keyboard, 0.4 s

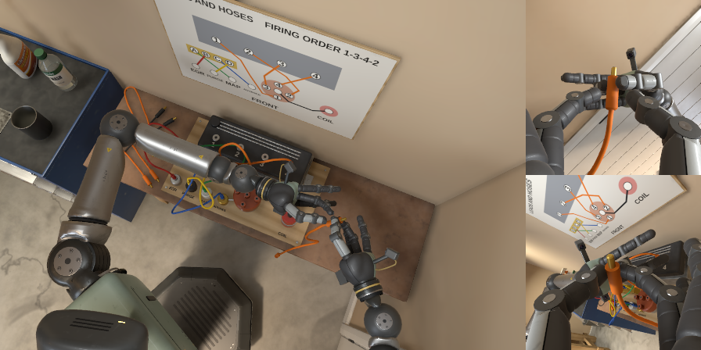R 179 893 153, -31 17 93, 64 77 7, 8, tips 0 -14 144, 23 78 145, 0 12 146, -23 78 145. L 146 902 176, 85 -25 -47, -51 -64 -58, 25, tips 0 22 145, 23 -101 130, 0 -21 147, -23 -101 131. Base. Camera 1309, 0 96 29, 100 0 0

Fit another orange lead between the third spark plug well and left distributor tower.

R> x8 L> d9 f6 s15 x1
